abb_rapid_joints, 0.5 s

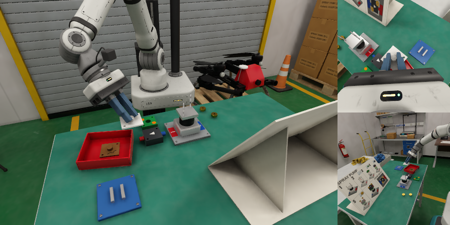R joints 26 22 100 48 60 75, 611 -113 144, 39 52 -76, 80 -60 1, 16. Torso joints 399. Camera 1066 -76 445, -82 13 -55, 17 99 -3
MoveAbsJ [26.2,21.6,100.2,47.6,59.6,74.6], vmax, fine, tool0;
g_MoveTo 16.1;
Set_torso [398.8];

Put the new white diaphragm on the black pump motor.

MoveAbsJ [15.7,9.0,113.9,49.7,52.5,80.7], vmax, fine, tool0;
g_MoveTo 8.1;
